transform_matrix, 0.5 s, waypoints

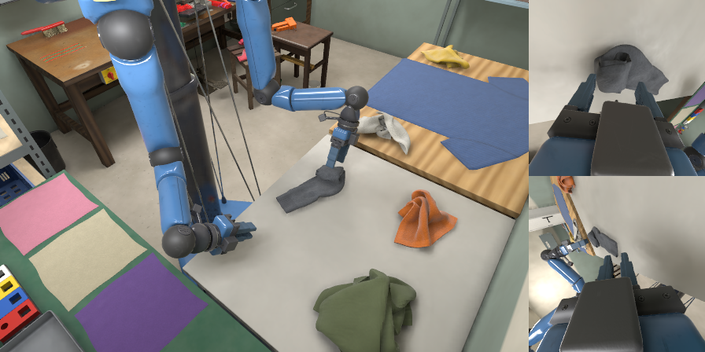R 391 -224 261, 22 80 -56, -14 -54 -83, 17. L 430 198 221, 2 -41 -91, 0 -91 41, 72. Base. Camera 780 -615 1047, -44 53 -72, 79 61 -3
right matrix: 0.967 -0.138 0.215 0.391 -0.256 -0.538 0.803 -0.224 0.005 -0.832 -0.555 0.261; gripper: 0.017
left matrix: 1.000 0.000 0.020 0.430 0.009 -0.914 -0.405 0.198 0.018 0.405 -0.914 0.221; gripper: 0.072
base: 0.000 0.000 0.000

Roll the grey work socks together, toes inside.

left matrix: 0.993 0.098 0.073 0.430 0.122 -0.784 -0.608 0.209 -0.003 0.612 -0.791 0.202
